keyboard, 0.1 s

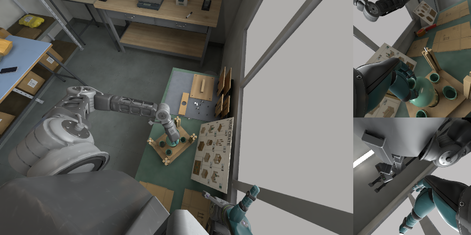R 181 306 -103, 33 -72 62, -31 -70 -65, 96, tips 15 -12 123, 21 106 124, 4 106 125, -13 107 122. L -28 743 146, 1 100 0, -51 0 86, 25, tips 15 -25 124, 24 -65 125, 7 -66 125, -10 -43 56. Base. Head 45 69. Camera 942, 0 93 36, 100 0 0

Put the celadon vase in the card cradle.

L> a1 f7 x15 thumb 1 -1 0
